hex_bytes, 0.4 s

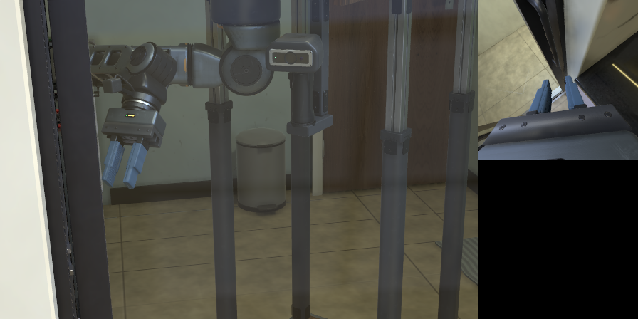R -217 458 1270, -23 72 -65, -94 0 33, 30. Camera 1518, -1 32 95, 100 3 0

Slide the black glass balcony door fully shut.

done
